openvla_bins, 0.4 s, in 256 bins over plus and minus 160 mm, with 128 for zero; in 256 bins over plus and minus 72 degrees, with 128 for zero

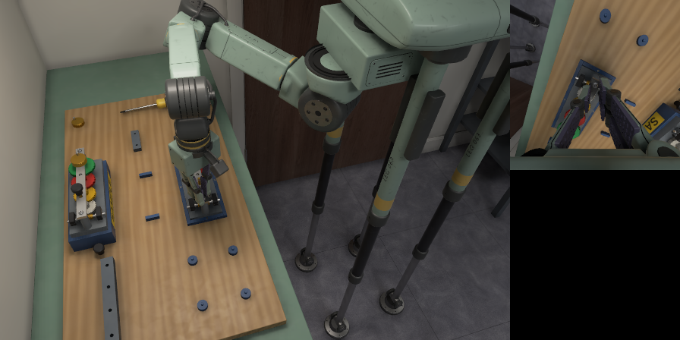R -114 43 893, -1 67 74, -73 51 -46, 14. Base. Camera 791, 1 -67 -74

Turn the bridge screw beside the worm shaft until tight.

127 132 124 129 67 60 29 128 128 128
